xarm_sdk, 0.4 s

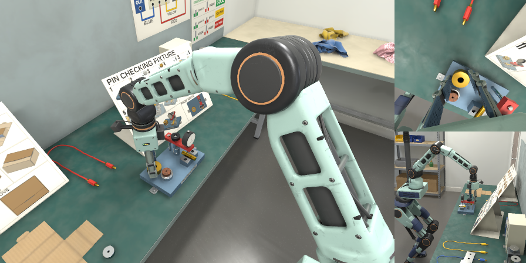R 577 -150 49, 0 0 -100, 65 -76 0, 46. Base. Camera 221 175 636, 37 -63 -68, -86 -51 1
arm.set_servo_cartesian([577.4, -149.7, 49.4, 179.7, 0.0, 40.8])
arm.set_gripper_position(285)
base.move(0.0, 0.0, 0.0)

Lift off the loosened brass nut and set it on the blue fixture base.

arm.set_servo_cartesian([577.4, -149.7, 49.3, 179.7, -0.1, 40.8])
arm.set_gripper_position(379)
